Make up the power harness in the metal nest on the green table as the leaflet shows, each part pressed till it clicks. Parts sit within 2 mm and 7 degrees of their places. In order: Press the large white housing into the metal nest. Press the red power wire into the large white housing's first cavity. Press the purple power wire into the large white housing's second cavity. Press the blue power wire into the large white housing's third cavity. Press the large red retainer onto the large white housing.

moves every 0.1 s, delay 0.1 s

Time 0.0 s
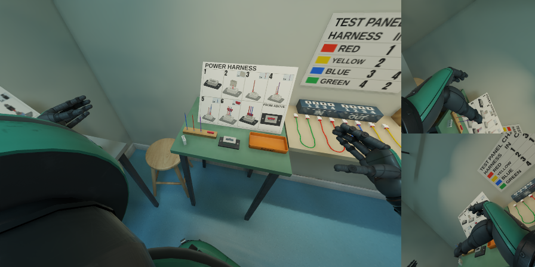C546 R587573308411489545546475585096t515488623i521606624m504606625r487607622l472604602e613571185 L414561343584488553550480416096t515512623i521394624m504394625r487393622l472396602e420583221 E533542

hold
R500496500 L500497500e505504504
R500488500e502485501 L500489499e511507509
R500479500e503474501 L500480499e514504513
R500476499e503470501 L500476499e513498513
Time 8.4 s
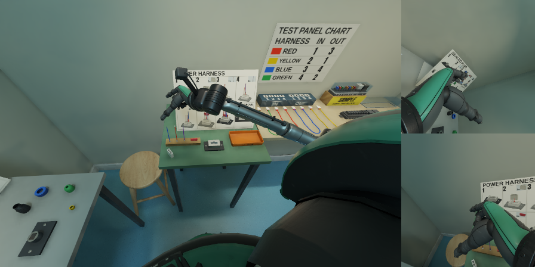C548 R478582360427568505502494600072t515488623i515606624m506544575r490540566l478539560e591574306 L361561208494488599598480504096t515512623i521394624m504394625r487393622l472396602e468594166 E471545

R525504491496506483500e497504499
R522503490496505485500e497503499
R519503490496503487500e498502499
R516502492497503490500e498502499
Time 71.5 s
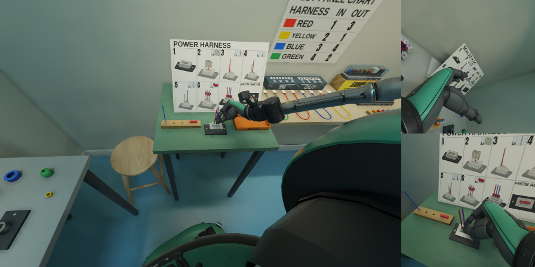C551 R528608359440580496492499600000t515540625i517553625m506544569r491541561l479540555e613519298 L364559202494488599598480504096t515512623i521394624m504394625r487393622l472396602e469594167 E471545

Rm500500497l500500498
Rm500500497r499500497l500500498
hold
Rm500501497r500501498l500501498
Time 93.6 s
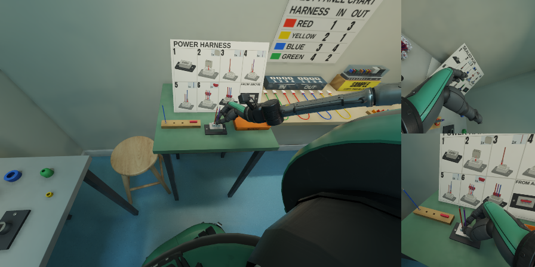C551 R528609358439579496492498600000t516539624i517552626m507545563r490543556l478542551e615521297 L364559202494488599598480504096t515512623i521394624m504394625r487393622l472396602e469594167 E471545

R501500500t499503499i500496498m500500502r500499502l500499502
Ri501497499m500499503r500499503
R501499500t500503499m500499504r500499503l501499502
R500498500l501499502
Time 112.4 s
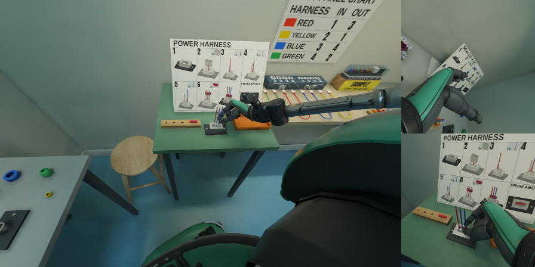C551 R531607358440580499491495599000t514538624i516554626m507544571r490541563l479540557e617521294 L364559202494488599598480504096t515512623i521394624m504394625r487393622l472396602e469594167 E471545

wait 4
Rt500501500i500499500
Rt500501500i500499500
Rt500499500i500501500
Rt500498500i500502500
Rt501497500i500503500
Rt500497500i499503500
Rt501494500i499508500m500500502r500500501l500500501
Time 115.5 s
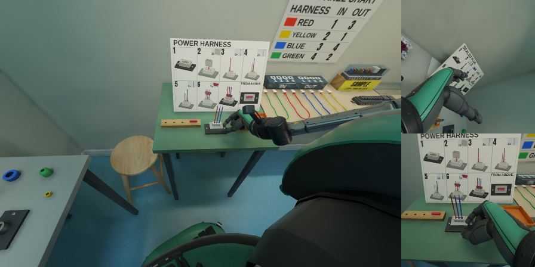C551 R534610348441579519525496597008t515531624i515563626m507544574r490541566l478539560e618521292 L364558202494488599598480504096t515512623i521394624m504394625r487393622l472396602e469594167 E471545

R479504487499521501500
R476502491499521501500
R475500495499520500500
R474499499499520500500
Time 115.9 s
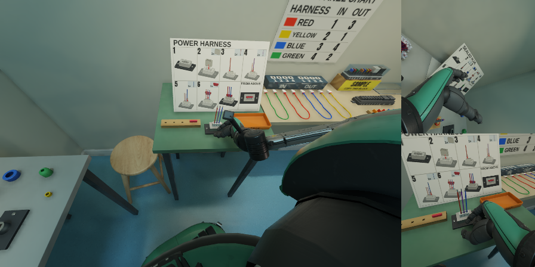C551 R525610344448578534552498585008t515531624i515563626m507544574r490541566l478539560e614540298 L364558202494488599598480504096t515512623i521394624m504394625r487393622l472396602e469594167 E471545

R474499502499521500500
R474499505499521500500e463561512
R475499508499520500500
R476499510499520500500
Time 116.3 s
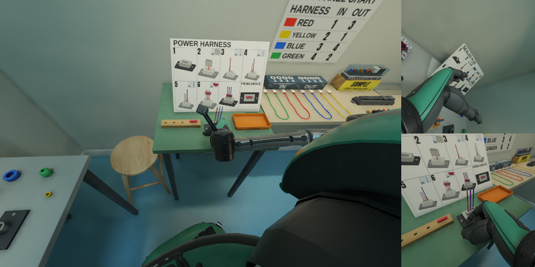C551 R516611347459579546574500567008t515531624i515563626m507544574r490541566l478539560e600564304 L364559202494488599598480504096t515512623i521394624m504394625r487393622l472396602e469594167 E471545

R478500513499521499500
R480500515499521499500
R477498515500518500500e451537496
R483498513500514501500e453553467
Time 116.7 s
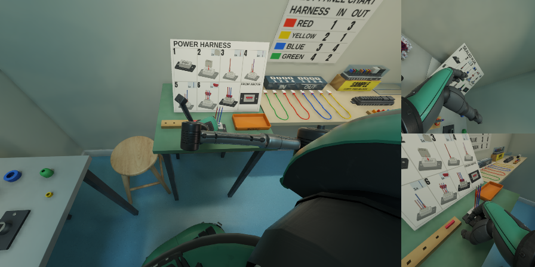C551 R507610353473580554590500544008t515531624i515563626m507544574r490541566l478539560e580579306 L364559202494488599598480504096t515512623i521394624m504394625r487393622l472396602e469594167 E471545

R492502510499512500500e454556451
R499504510499512499500e458540457
R496503514500514499500e453524471
R493502519501517499500e447514480
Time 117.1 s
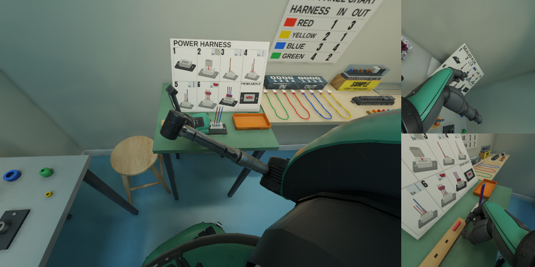C551 R505611358484581556596501527008t515531624i515563626m507544574r490541566l478539560e561596290 L364558202494488599598480504096t515512623i521394624m504394625r487393622l472396602e469594167 E471545

R492503519501516499500e450506488
R494502515501513499500e463501495
R497501509501508500500e479499498
Re491499499
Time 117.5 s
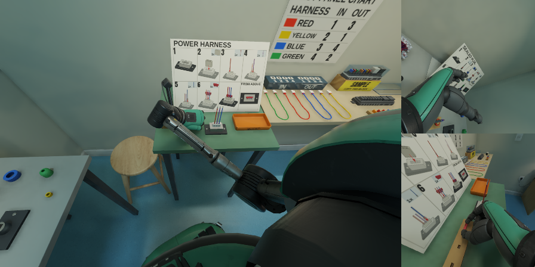C551 R503612363495582558600500508008t515531624i515563626m507544574r490541566l478539560e546598286 L364559202494488599598480504096t515512623i521394624m504394625r487393622l472396602e469594167 E471545

hold
hold
hold
Rt500498500i499503500
Rt500488502i499514502
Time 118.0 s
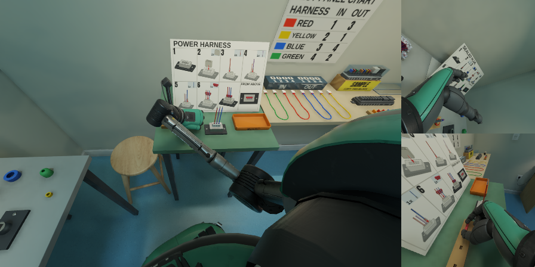C551 R503612364495581558600500508008t515531624i515563626m507544574r490541566l478539560e545598286 L364559202494488599598480504096t515512623i521394624m504394625r487393622l472396602e469594167 E471545

Rt500474502i499529501
Rt500466500i499535498
Rt500470497i501527496
hold
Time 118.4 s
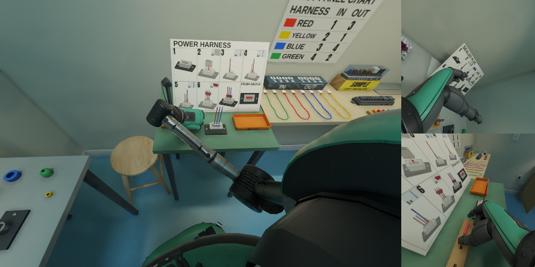C551 R503612364495581558600500508056t515500626i514597626m507544574r490541566l478539560e545598286 L364559202494488599598480504096t515512623i521394624m504394625r487393622l472396602e469594167 E471545

hold
hold
Rt500502500i500499500
Rt501510501i500494501
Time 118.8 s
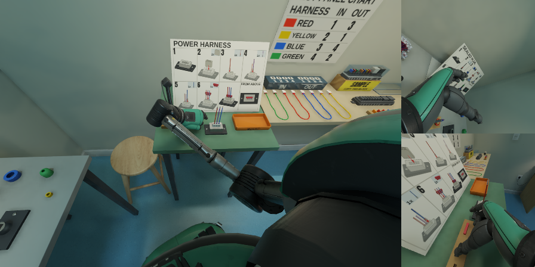C551 R503612364495581558600500508071t515489623i515605624m507544574r490541566l478539560e545598286 L364559202494488599598480504096t515512623i521394624m504394625r487393622l472396602e469594167 E471545

R501501501499500499500t501514501i500489501
R501503502t500513497i500486498
R501504502t500511491i500486492
R501505502t500513483i500487484
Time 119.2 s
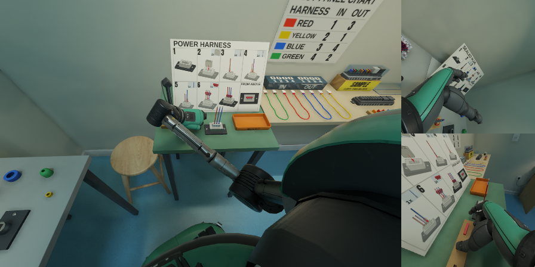C551 R503613364496582558600499508047t515505623i515590624m507544574r490541566l478539560e545598286 L364559202494488599598480504096t515512623i521394624m504394625r487393622l472396602e469594167 E471545

R502505502i501489486
R502506502499500499500i500497493
R501506502t499500499i499501500
R500507501t500501500i500500499m500499499r500500499l501500499
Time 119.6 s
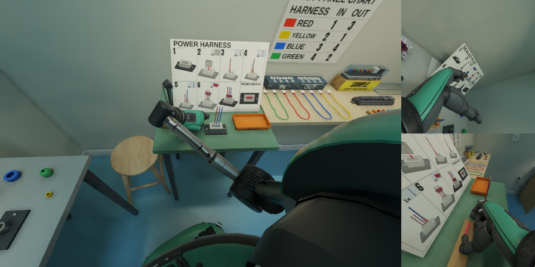C551 R504615365497582557600499508030t516516607i516578609m507544574r490541566l478539560e545598286 L364559202494488599598480504096t515512623i521394624m504394625r487393622l472396602e469594167 E471545

R500508500t500502499m500499500r500500501l501500500
R501509500t500501500i500499500r499500500
R501508500t500500499i500500501m500500499r500500499l500500499
R500506500t500501499i500499499m499500500r500499500l500501500
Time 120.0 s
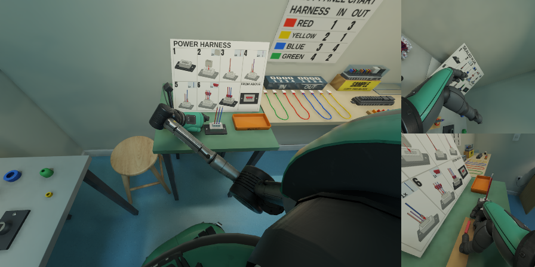C551 R504619365497582557600498508029t516517607i516578609m507543574r490541566l479539559e545598285 L364559202494488599598480504096t515512623i521394624m504394625r487393622l472396602e469594167 E471545

R500504500m500500499r500500499l500500499
Rm500500499l500500499
R500501500m500500501r500500501l500500501
hold
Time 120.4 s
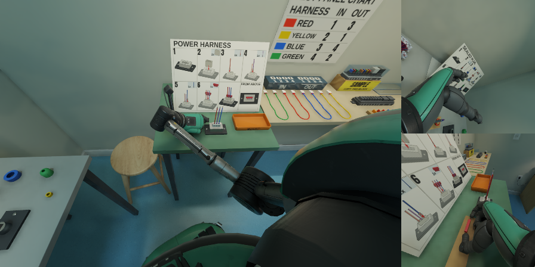C551 R504620365496582557600499508027t516518606i516577607m506543574r490540566l479539560e545598285 L364559202494488599598480504096t515512623i521394624m504394625r487393622l472396602e469594167 E471545

Rt500499500
Rt500502500i500497500
Rt500504500i500495500
Rt500505500
Ri501495500
Ri501495500
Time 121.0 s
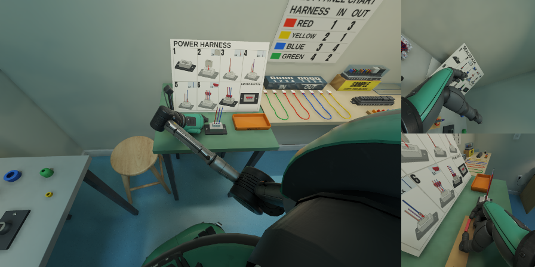C551 R504620365496582557600499508021t517521606i517572607m506543574r490540566l479539560e545598285 L364559202494488599598480504096t515512623i521394624m504394625r487393622l472396602e469594167 E471545

Rt500502500
Rt499498500i499500500
Rt499500499i500498499m500500498r500500499l500500499
Rt499502500m500500497r500500497l501500497
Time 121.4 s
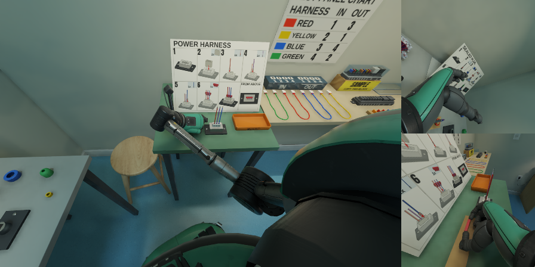C551 R504620365497582557600499508020t517521606i517569608m506543574r490540566l479539560e545598285 L364559202494488599598480504096t515512623i521394624m504394625r487393622l472396602e469594167 E471545

Rt499501500i500499499m500500497
Rt499502500i500498500m500500497r500500497l501500497
R500498500i500497500m500500497r500500497
R500495500r500501498l500501498
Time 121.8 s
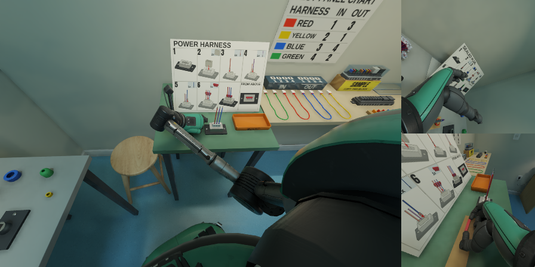C551 R504620365497582557600499508018t517522606i517568607m506543570r490540562l479539556e545598285 L364559202494488599598480504096t515512623i521394624m504394625r487393622l472396602e469594167 E471545

R500490500t500501500m500501498
R500487500
R500488500
R501492500
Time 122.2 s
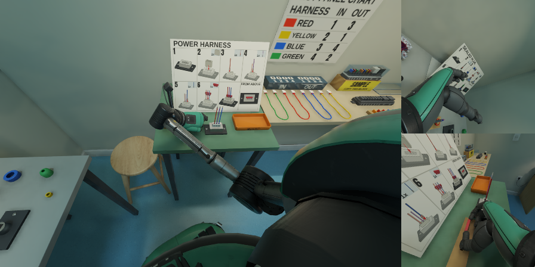C551 R504616365496582557600499508019t517523607i517568608m506544568r490541561l479540555e545598286 L364559202494488599598480504096t515512623i521394624m504394625r487393622l472396602e469594167 E471545

hold
hold
R500499500
hold
hold
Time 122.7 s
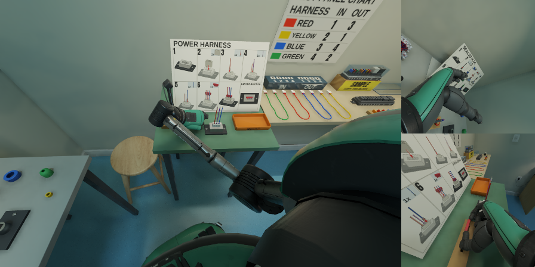C551 R504615365497582557600499508019t517523607i517568608m506544568r490541561l479540555e545598286 L364559202494488599598480504096t515512623i521394624m504394625r487393622l472396602e469594167 E471545

hold
hold
R500490500
R500479499e493500499
R502463497e480501490
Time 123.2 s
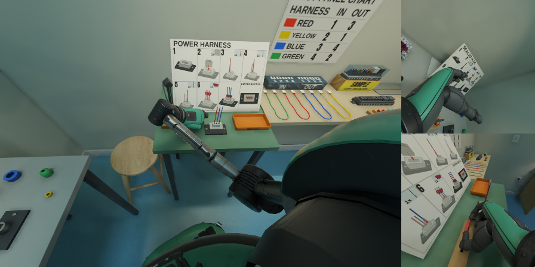C551 R504611365497582557600499508019t517523607i517568608m506544568r490541561l479540555e544598286 L364559202494488599598480504096t515512623i521394624m504394625r487393622l472396602e469594167 E471545

R505453495500500501500e471501483
R514450495e474500484
R524456495501501500500t500502499m500500499r499501499l500500499e484500488
R535469496i501496499r499501498e500503492
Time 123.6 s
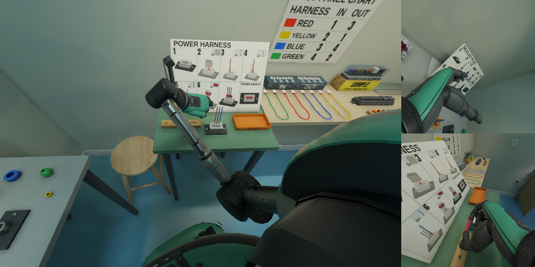C551 R509592363495582557600500508018t517523607i517568608m506544568r490541561l479540555e535598280 L364559202494488599598480504096t515512623i521394624m504394625r487393622l472396602e469594167 E471545

R542481497t500503499i501496498m500500498r500501498l500501498
R541494498i501495498m500500497r500501497
R535504498t500502499l500501498
R523515498t500501499i500496499
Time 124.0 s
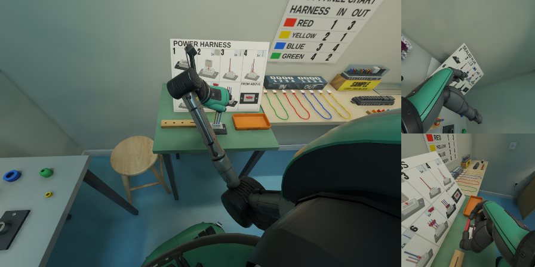C551 R525588362496582557600500508018t517523607i517568608m506544565r490542558l478541552e541600277 L364559202494488599598480503096t515512623i521394624m504394625r487393622l472396602e469594167 E471545

R513524497t500500499i500498499m500500501r500500501l500499500
R505533497m500500502l501499502
R502538498m500500503r500499502
R500537498
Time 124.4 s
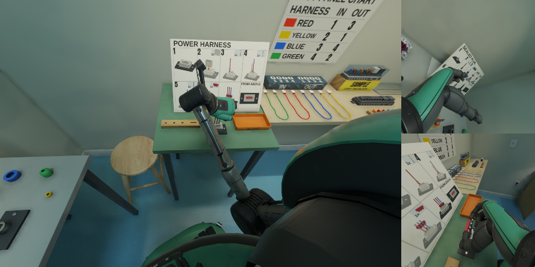C551 R529600361496582557600499507019t517523606i517568608m506544566r490542559l479541553e546603269 L364559202494488599598480504096t515512623i521394624m504394625r487393622l472396602e469594167 E471545

R500531498e509503487
R500521498
R500512499
hold
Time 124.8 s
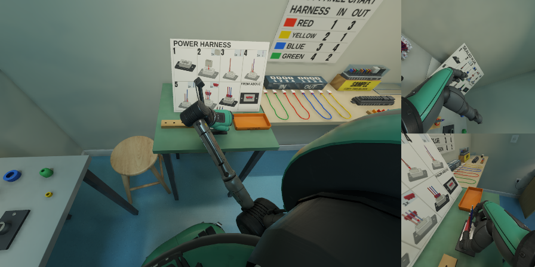C551 R529610360497582558600499507019t517523606i517568608m506544567r490541559l479541554e549604265 L364559202494488599598480504096t515512623i521394624m504394625r487393622l472396602e469594167 E471545

R500501500
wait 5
R499501500
R499502500
R499504499
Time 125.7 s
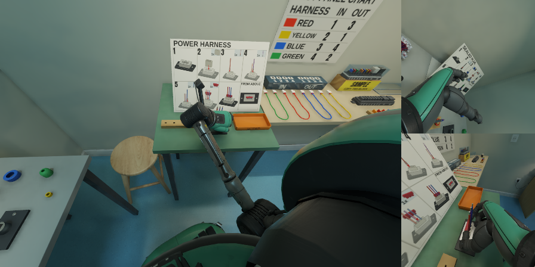C551 R528611360496582557600499507019t517523606i517568608m506544567r490541559l479541554e549604265 L364559202494488599598480504096t515512623i521394624m504394625r487393622l472396602e469594167 E471545

R500505499500500501500
R500505500
R500504500
hold
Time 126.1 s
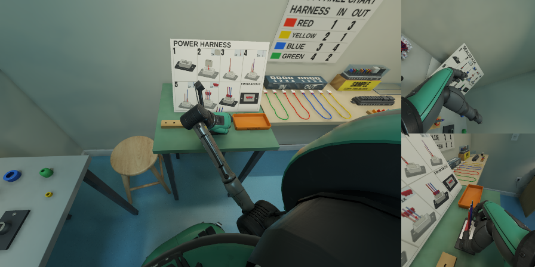C551 R528613360496582558600500507019t517523606i517568607m506544567r490541559l479541554e549604264 L364559202494488599598480504096t515512623i521394624m504394625r487393622l472396602e469594167 E471545

hold
hold
hold
hold
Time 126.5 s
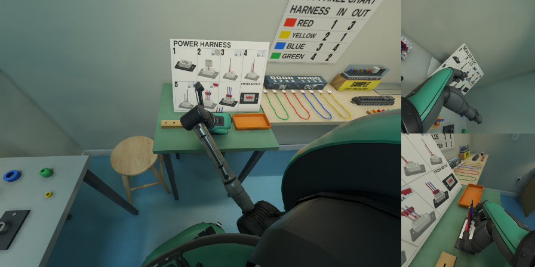C551 R528613360496582557600500507019t517523606i517568607m506544567r490541559l479541554e549604264 L364559202494488599598480504096t515512623i521394624m504394625r487393622l472396602e469594167 E471545

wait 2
R500500500t499501500i500496499l500500501
R500501500t499502500m500500499l500499500
R500503500t500503500i501495499r500501499l500500499
R500504500t500503499
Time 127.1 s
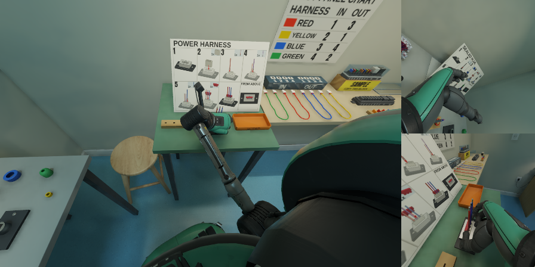C551 R528613360496582558600500507018t517523607i517568608m506544567r490541559l478540554e549604264 L364559202494488599598480504096t515512623i521394624m504394625r487393622l472396602e469594167 E471545

R500504500m500500499
R500504500r500500499
Rt500504499i501494498m500500498r500501498l500501499
Rt500505498i501493497m500500498
R500501501i501492497m500501498l500501498
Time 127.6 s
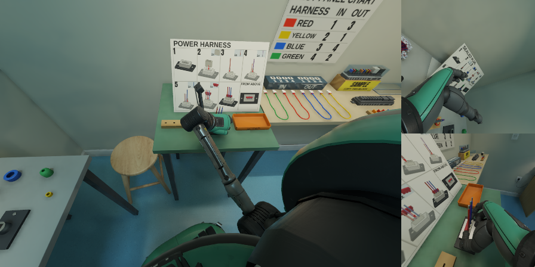C551 R528614360496582558600500507018t518524607i518568607m506544564r490543557l478541552e549604264 L364559202494488599598480504096t515512623i521394624m504394625r487393622l472396602e469594167 E471545

R500500501500500500500t500506498r499500499
R500498501i501491497m500500499
R500497500t500507498
Rt500505498i501492498
Ri501493498
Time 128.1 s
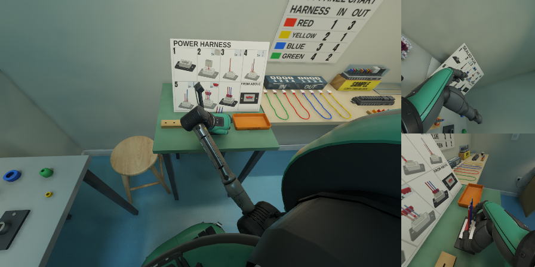C551 R528613360496582558600500507018t517524607i517568608m506545563r489543556l478542551e549604264 L364559202494488599598480504096t515512623i521394624m504394625r487393622l472396602e469594167 E471545

R500498500i501493497
Ri501492497
hold
hold
hold
Ri501493497
R500498500
hold
hold
R500498500
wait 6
Rt500502499i500496499
Rt501500500i500499500
Rt500499500i500501500
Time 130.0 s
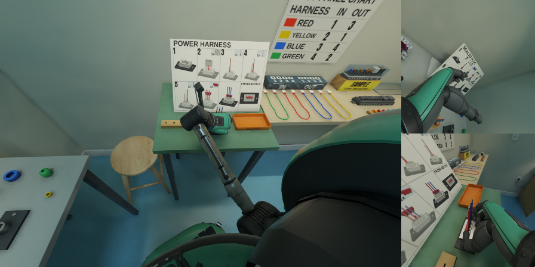C551 R528613360496581558600500507018t517524607i517569609m506545563r489543556l478542551e549604264 L364559202494488599598480504096t515512623i521394624m504394625r487393622l472396602e469594167 E471545

Rt500498500i500502500
Rt499497500i500502499
Rt499497500i499503500
Rt499494500i499508499m500499504r500500502l500499503
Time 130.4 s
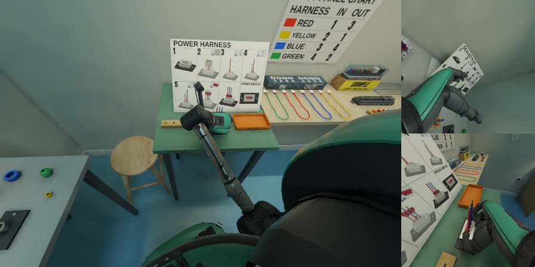C551 R528613360496581558600500507023t516520607i517571608m506545563r489543556l478542551e549604264 L364559202494488599598480504096t515512623i521394624m504394625r487393622l472396602e469594167 E471545

Rt499496500m500498507r500498506
Ri500504499m500499507r500499505l501498506
Rm500500506r500500502l501499503
R500499498t501500500m500501504r500500502l500500503
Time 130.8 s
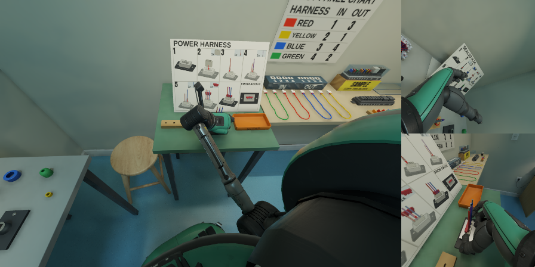C551 R528613360496582558600500507029t515517607i516578607m506543571r490541562l478540556e549604264 L364559202494488599598480504096t515512623i521394624m504394625r487393622l472396602e469594167 E471545

R501498496m500500503l500500502
R501496489501499500500r500500502
R502493481502498500500m500500501r500500502l501500501
R503486472505496501500l501500501
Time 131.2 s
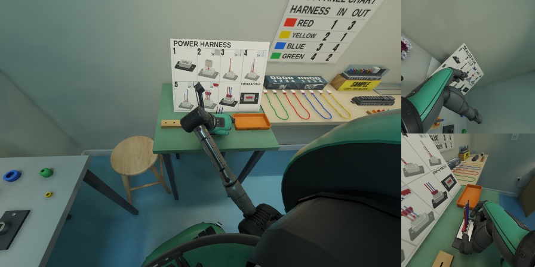C551 R529611356495581559600500509029t516516607i516578607m506543574r490541564l478540558e551604260 L364559202494488599598480504096t515512623i521394624m504394625r487393622l472396602e469594167 E471545

R504477464509492501500e530500468
R504474465510491501500r500499501e534497468
R503476473509492501500l500499501e528496476
R502483485506495501500r500499501
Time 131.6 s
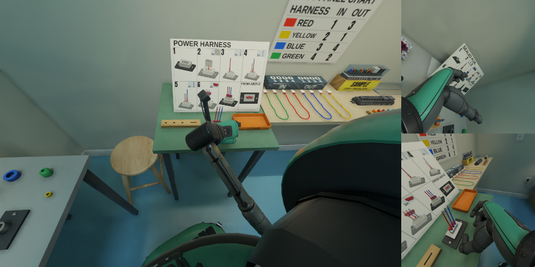C551 R530601343487573567598500519029t516516607i516578607m506543574r490540565l479539559e562604249 L364559202494487599598480503096t515512623i521394624m504394625r487393622l472396602e469594167 E471545

R501493494
R500498499
hold
hold
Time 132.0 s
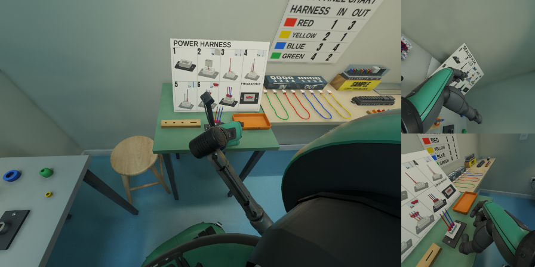C551 R530599341485571569598500521029t516516607i516578607m506543574r490540566l478539560e564603247 L364559202494488599598480504096t515512623i521394624m504394625r487393622l472396602e469594167 E471545

hold
hold
hold
hold
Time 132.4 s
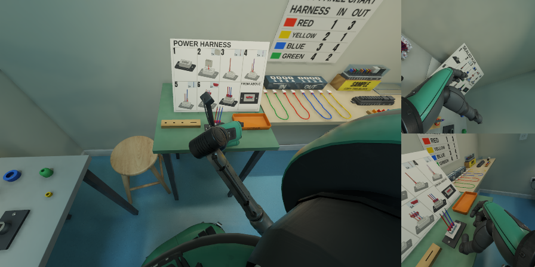C551 R530599341485571569598500521029t516516607i516578607m506543574r490540566l478539560e564603247 L364559202494488599598480504096t515512623i521394624m504394625r487393622l472396602e469594167 E471545

hold
hold
hold
hold
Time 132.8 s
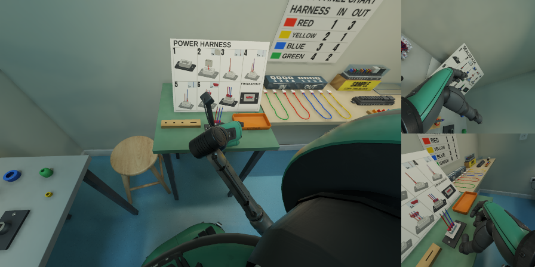C551 R530599341485571569598500521029t516516607i516578607m506543574r490540566l478539560e564603247 L364559202494488599598480504096t515512623i521394624m504394625r487393622l472396602e469594167 E471545

done
